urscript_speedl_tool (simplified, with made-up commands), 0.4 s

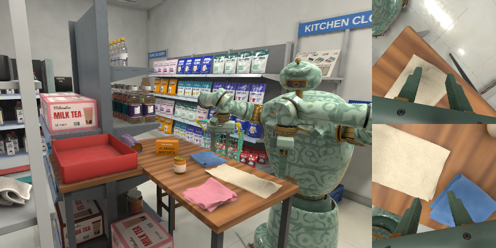R 146 289 902, 0 100 0, -97 0 24, 45. L 326 295 703, 1 100 -1, -39 0 -92, 42. Base. Camera 374, 0 20 98, 100 -2 0

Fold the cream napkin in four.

right: speedl(in_tool([0.000, 0.000, 0.000, 0.00, 0.00, 0.00]), a=5)
right: rq_move(150)
left: speedl(in_tool([-0.023, -0.011, 0.010, 0.01, -0.01, -0.68]), a=5)
left: rq_move(165)
set_base([0.000, 0.000, 0.000])
